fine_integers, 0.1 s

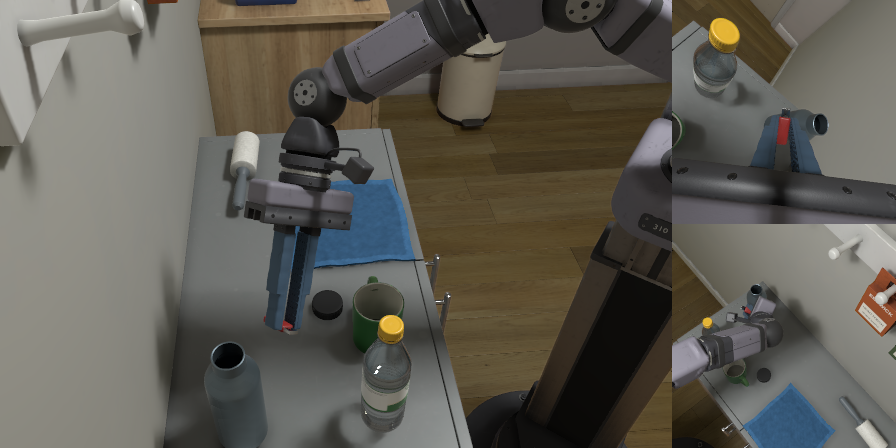R 533 -368 184, 60 23 -76, 77 -41 48, 17. Camera 885 -46 801, -59 -41 -69, -57 82 0
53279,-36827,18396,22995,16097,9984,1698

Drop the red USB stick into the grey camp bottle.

54252,-37010,21570,23960,13472,12497,972
